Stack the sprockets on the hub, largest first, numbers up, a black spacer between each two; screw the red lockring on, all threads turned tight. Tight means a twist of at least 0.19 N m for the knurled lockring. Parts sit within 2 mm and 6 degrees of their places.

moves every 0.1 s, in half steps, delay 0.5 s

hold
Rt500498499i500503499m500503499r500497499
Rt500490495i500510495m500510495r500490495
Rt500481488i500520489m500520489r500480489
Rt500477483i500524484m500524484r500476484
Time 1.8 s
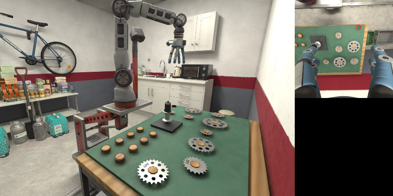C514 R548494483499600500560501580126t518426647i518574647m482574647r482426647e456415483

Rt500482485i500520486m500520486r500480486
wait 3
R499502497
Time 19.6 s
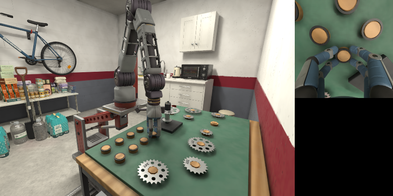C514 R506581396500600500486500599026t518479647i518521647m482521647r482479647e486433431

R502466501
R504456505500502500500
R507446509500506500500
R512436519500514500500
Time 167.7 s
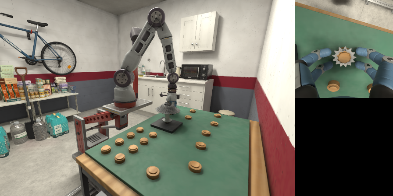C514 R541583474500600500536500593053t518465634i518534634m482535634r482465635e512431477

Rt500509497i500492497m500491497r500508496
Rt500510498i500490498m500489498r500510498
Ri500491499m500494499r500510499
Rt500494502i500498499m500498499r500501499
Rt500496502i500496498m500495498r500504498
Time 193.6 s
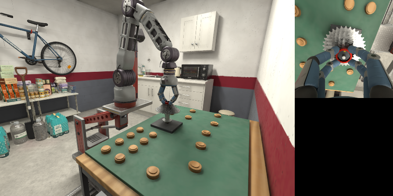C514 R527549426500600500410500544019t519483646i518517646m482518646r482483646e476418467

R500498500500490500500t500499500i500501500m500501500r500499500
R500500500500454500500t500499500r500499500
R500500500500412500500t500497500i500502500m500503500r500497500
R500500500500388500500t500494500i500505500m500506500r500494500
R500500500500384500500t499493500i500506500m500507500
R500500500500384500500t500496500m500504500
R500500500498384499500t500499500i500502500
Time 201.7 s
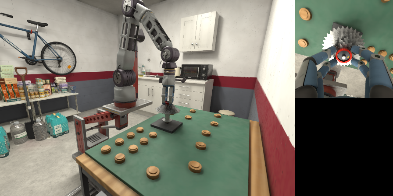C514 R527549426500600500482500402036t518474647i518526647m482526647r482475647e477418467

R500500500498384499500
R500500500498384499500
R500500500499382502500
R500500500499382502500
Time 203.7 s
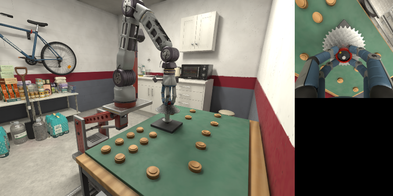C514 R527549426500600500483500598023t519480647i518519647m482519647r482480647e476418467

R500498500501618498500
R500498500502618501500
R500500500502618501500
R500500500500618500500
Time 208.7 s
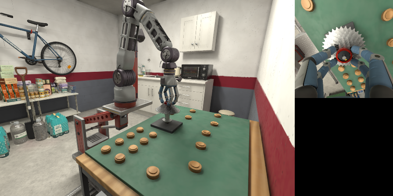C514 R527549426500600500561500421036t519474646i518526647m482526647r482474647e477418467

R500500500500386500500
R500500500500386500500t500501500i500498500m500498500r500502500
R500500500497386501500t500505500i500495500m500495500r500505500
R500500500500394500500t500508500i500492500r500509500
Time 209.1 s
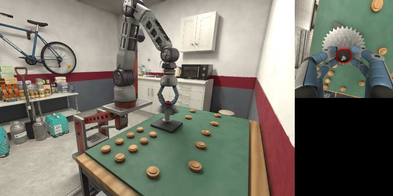C514 R527549426500600500599500488035t519474646i518526647m482526647r482474647e477418467

R499498502500430500500t500505500i500500499m500499500r500499500
R500500500500470500500t500501500i500498499m500497499r500503499
Rt500505498i500491497m500490497r500510496
R501500498500506500500t500509497i500485496m500484495r500516495
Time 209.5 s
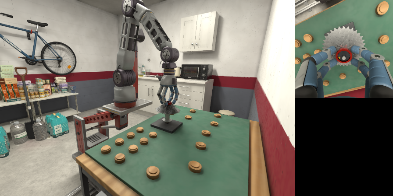C514 R527549426500600500578500563035t519474646i518525646m482525647r482474647e477418467

R500500500500544500500
R500500500500586500500t499509497r500517495
R500500500500610500500t499510496i500483494m500483494
R493502503502618501500t499513495i500479493m500488496r500517494
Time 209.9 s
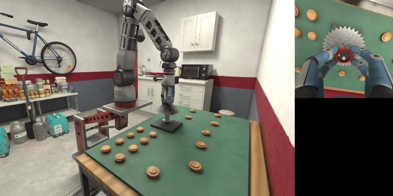C514 R527549426500600500537500593030t519478647i518524647m482525647r482474647e476418467

R492502509504620500500t499516495i500477492m500493498r500515494
R493502512504620500500t500519494r500514494
R496502514503622499500
R500502507502620501500t500517495i500482494
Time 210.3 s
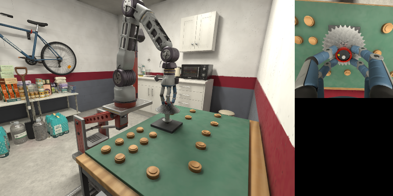C514 R527549426501600500561500579033t519477647i518526648m482518645r482477647e477418467

R504502509503620499500i500485495
R505502508503618499500
R506504506501618498500
R509504505501618498500
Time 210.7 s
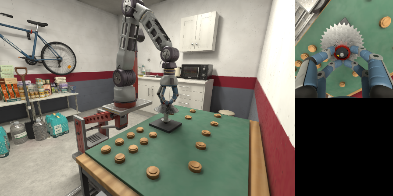C514 R526549425500600500599500511029t518475647i518520646m482506641r482489643e476418467

R511504504500618496500
R512504503500618496500
R514504499499618497500
R517504499499618497500
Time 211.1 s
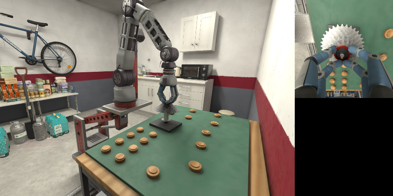C514 R526549425499600500576500435026t519476647i518518646m482506641r482490642e476418467

R518504497499618497500
R516504496498616496500
R517504494498600496500
R516504493498582496500
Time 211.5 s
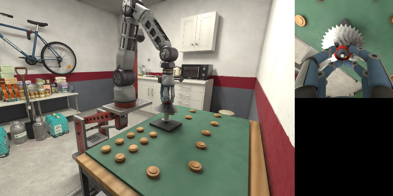C514 R524549426499600500506500400027t519476647i518519646m482506641r482490642e476418468

R515504490498570496500
R513504489498558496500
R512504488498536496500
hold
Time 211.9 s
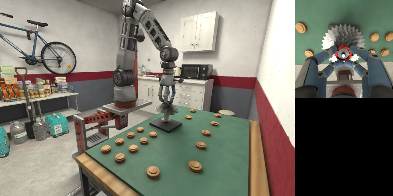C514 R525549427498600501431499427027t519478647i518521646m482508641r482492642e476418468

hold
hold
Rt500507498i500490497m500498500r500502499
Rt500501500i500499500m500499500r500500499
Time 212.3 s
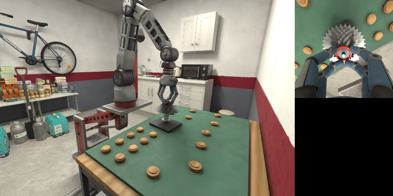C514 R525549428498600501405499470027t519478647i518521646m482509641r482492642e476418468

R510504487498498496500t500499500i500501500m500501500r500499500
R510504487498496496500
R510504487498490496500t500499500i500501500m500501501r500498501
R510504487499484497500t500499500m500501501r500497501
R510504487498478499500t500496500i500503500m500503501r500494501
R508504486497478498500t499503499i500501500m500509505r500491505
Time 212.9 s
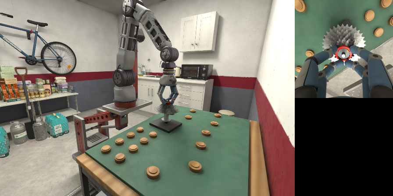C514 R525549428499600501403499476028t519478647i518522646m482509641r482492642e476418468

R507502488497484498500t499507499m500505505r500493505
Rt499506500m500504505
R509506489t500502500m500503504
Rt500504498i500493498m500501501r500498501
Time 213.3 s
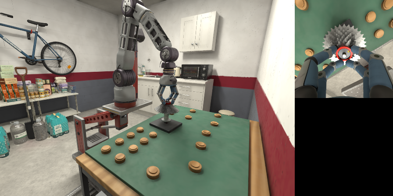C514 R526549428499600501405500470032t519476647i518525647m482512641r482492642e476418468

Rt500509496i500486496m500494498r500505498
R507508488498502496500t500513495i500481494m500489496r500510496
R507506488498518496500
R508506491498532496500i500482494m500488496r500510496
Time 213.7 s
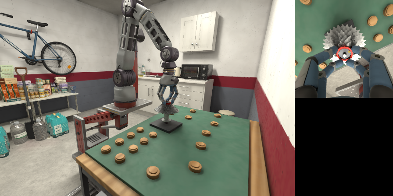C514 R526548428499600501408499461031t518479647i518526647m482513644r482491643e476418468

R508508491497526498500
hold
hold
hold
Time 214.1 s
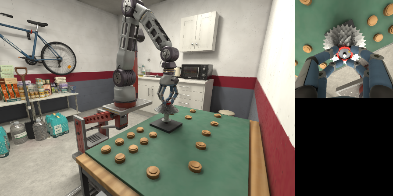C514 R526548428499600502407500462026t519481646i518523646m482513643r482491643e476418468

R506508490t500505498i500491498m500494498r500505498
Rt500499500i500499500m500499500r500501500
Ri500501500m500501500r500499500
R506506490497496498500
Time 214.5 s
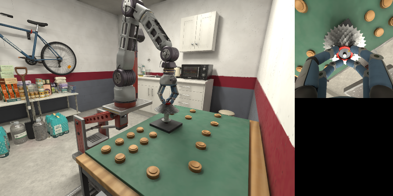C514 R526548428499600501403499476027t519481646i518524646m482513643r482491643e476418468

R506506490497490498500t500499500i500500499m500501501r500498501
R506506490497482498500m500502501r500497501
R506506490499478497500t500496500i500503500m500505501r500494501
R506506490499478497500t499498501i500502501m500506504r500492504
R506506490497484498500t499498501m500503504r500493504
R506506490497492498500t499499501i500501501
Rt500499500r500496502
Rt500501500i500499500m500502501r500499501
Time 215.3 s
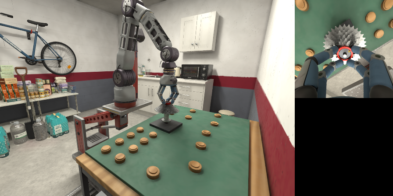C514 R526549428499600501404499471030t519480646i518526646m482514643r482491643e476418468

Rt500506498i500492498m500494498r500506498
Rt500511497i500485496m500486495r500514495
Rt500513495i500480494m500481493r500518492
Rt500509497
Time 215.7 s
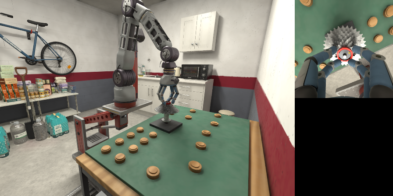C514 R526549427499600501408500461035t518477647i518528647m482518645r482485646e476418467

Rm500483494
R505502496498502499500
R505502496499518497500
R505500496501534498500r500516494
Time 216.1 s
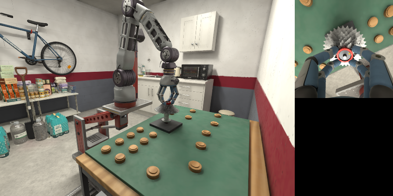C514 R526549427499600501408500461030t518482645i518527646m482519646r482485646e476418467

R505500496501528498500
hold
Rt500505498r500517493
hold
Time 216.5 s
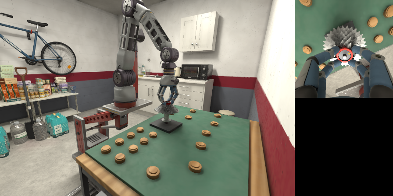C514 R526549427499600500408499461028t519483645i518527646m482518646r482486645e476418467

Rt500504499i500486496m500486496r500513495
R503500499500502500500t500501500i500495499m500495499r500505499
R501500498500498500500t500499500i500501500m500501500r500499500
R498498499501494498500
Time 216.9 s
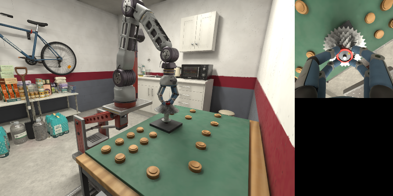C514 R526549426500600500403500475026t519485645i518527647m482519646r482485646e476418467

R497496498501492498500t499499500i500501500m500501500r500499500
R497494498500486500500i500502500m500501500r500499500
R497496498500472500500t500497500i500504500m500503500r500498500
R498498499500440500500t500496500m500504500r500497499
R498500499500410500500i500502500
R500500500499392502500i500499500m500502500
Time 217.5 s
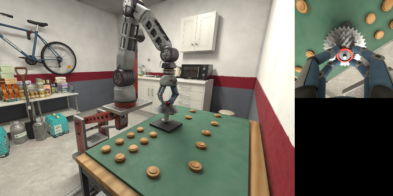C514 R526549427500600500404500473028t519483645i518527647m482521646r482483647e476418468

R500500500500388500500t500498500i500498500r500498500
R502500501500390500500i500497500r500496500
R500500500500402500500t500497501i500497500
R500500500500438500500i500497500m500501500
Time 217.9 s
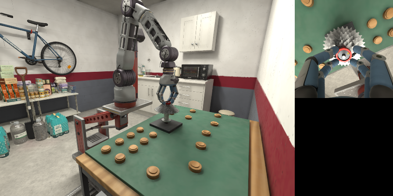C514 R526548426500600500412500452034t519480645i518530647m482523646r482479647e475418468

R500500500500476500500t500498501
hold
Rt500499500
hold
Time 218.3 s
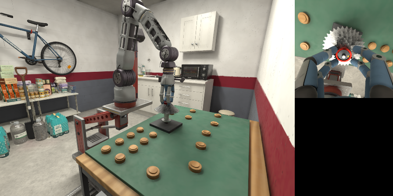C514 R526548426500600501469500405036t519477645i518529647m482525646r482477646e475418468

R498502499
R497504498
hold
R500504500
